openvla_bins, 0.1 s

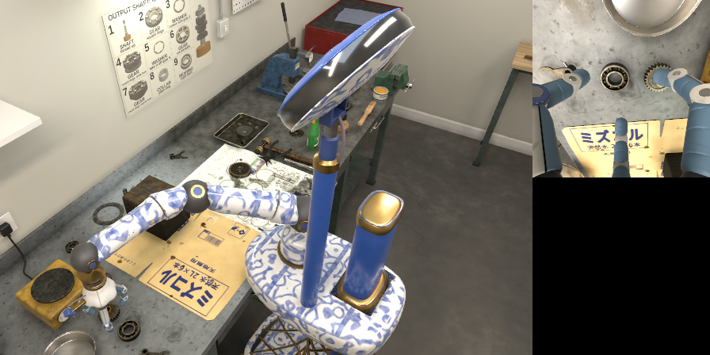R -456 392 1241, -1 76 65, -38 -60 70, 81, tips 0 -48 146, 42 25 146, -42 24 147. Base. Camera 1248, 1 -75 -66

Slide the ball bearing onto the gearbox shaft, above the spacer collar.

132 132 135 128 128 128 147 128 128 128 128 128 128 128 128 128 128 128 128
